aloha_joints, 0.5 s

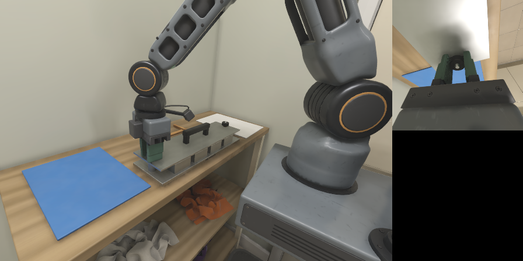R joints -29 26 115 0 38 135, 419 197 922, 0 0 -100, -96 28 0, 25. Torso joints 523. Base. Camera 110 482 1164, 49 -78 -38, -83 -56 7
[-0.501, 0.461, 2.010, 0.003, 0.670, 2.353, 0.27, 0.523, 0.000, 0.000, 0.000]

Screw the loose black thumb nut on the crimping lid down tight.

[-0.502, 0.461, 2.010, 0.002, 0.669, 2.554, 0.18, 0.523, 0.000, 0.000, 0.000]
